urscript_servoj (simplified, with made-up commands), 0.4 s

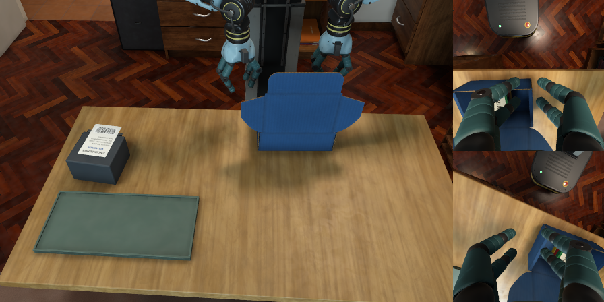R joints 96 42 -106 112 89 -76 -43, 430 -131 140, 1 2 -100, -37 93 1, 39, tips 19 -27 131, 19 28 131, -19 28 131, -19 -28 131. L joints 101 41 -113 119 90 -72 -17, 392 122 138, 0 0 -100, 5 100 0, 26, tips 19 21 131, 19 -21 131, -19 -21 131, -19 21 131. Torso joints 710. Base. Camera 1323 -124 802, -69 -4 -73, -3 100 -2
right: servoj([1.6671, 0.7416, -1.8549, 1.9489, 1.5501, -1.3198, -0.7533])
right: rq_move(166)
right: set_thumb([0.019, -0.027, 0.131])
right: set_index([0.019, 0.028, 0.131])
right: set_middle([-0.019, 0.028, 0.131])
right: set_ring([-0.019, -0.028, 0.131])
left: servoj([1.7687, 0.7162, -1.9715, 2.0735, 1.5744, -1.2615, -0.2927])
left: rq_move(197)
left: set_thumb([0.019, 0.021, 0.131])
left: set_index([0.019, -0.021, 0.131])
left: set_middle([-0.019, -0.021, 0.131])
left: set_ring([-0.019, 0.021, 0.131])
set_torso([0.710])
set_base([0.000, 0.000, 0.0000])

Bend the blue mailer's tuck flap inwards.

right: servoj([1.6475, 0.8967, -1.7392, 1.8920, 1.6850, -1.2251, -1.3829])
right: rq_move(191)
right: set_thumb([0.019, -0.021, 0.130])
right: set_index([0.019, 0.019, 0.129])
right: set_middle([-0.019, 0.020, 0.129])
right: set_ring([-0.019, -0.019, 0.129])
left: servoj([1.8305, 0.6186, -1.8240, 1.8665, 1.7423, -1.4129, -0.9746])
left: rq_move(195)
